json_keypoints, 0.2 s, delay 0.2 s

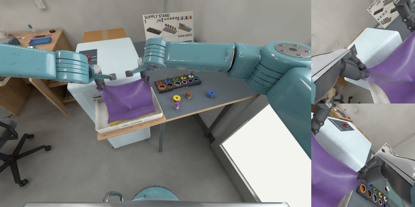R 583 54 174, 14 5 -99, 94 30 15, 0, tips 14 40 125, 21 49 125, 4 48 126. L 526 232 174, 14 5 -99, -94 -30 -15, 0, tips 13 -39 125, 20 -50 125, 5 -49 126. Base. Head 0 50. Camera 145 0 518, 64 0 -77, 0 -100 0
{"right": {"points": [565.8, 48.1, 292.8, 573.3, 50.8, 172.7, 592.2, 56.8, 175.6], "thumb": [14.4, 39.6, 125.1], "index": [21.2, 48.9, 125.2], "middle": [4.5, 47.6, 125.7]}, "left": {"points": [508.7, 226.3, 292.9, 516.5, 229.1, 172.8, 535.3, 235.1, 175.8], "thumb": [13.2, -38.5, 125.2], "index": [20.4, -49.6, 125.4], "middle": [4.6, -48.6, 125.7]}, "base": [0.0, 0.0, 0.000], "head": [0.002, 0.879]}

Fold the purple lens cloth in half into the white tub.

{"right": {"points": [590.7, 55.7, 268.2, 598.7, 58.5, 148.1, 617.5, 64.5, 151.1], "thumb": [17.1, 58.6, 117.9], "index": [19.8, 37.9, 120.7], "middle": [4.6, 41.5, 122.0]}, "left": {"points": [533.2, 234.7, 267.8, 541.4, 237.4, 147.7, 560.2, 243.4, 150.7], "thumb": [16.9, -57.9, 118.4], "index": [19.5, -37.1, 120.7], "middle": [4.9, -43.5, 123.0]}, "base": [0.1, -0.2, 0.000], "head": [0.000, 0.879]}
